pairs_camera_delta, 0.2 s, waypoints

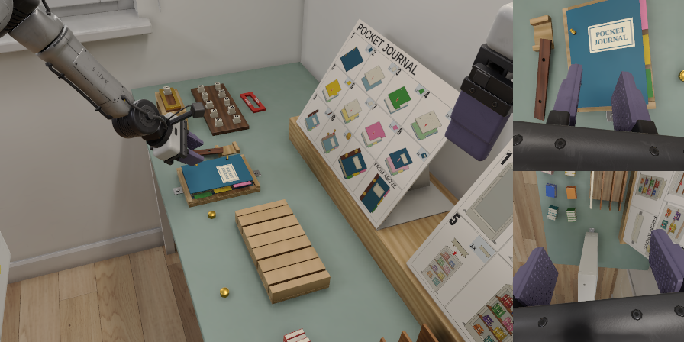R 219 -48 419, -6 70 71, 82 -37 43, 94. L -143 -44 1105, 59 36 72, 8 87 -49, 33. Base. Camera 768, 0 -78 -62

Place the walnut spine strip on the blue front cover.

L: position x=+0 y=-4 z=+5 rotation rx=-4.0 ry=+0.4 rz=+0.3
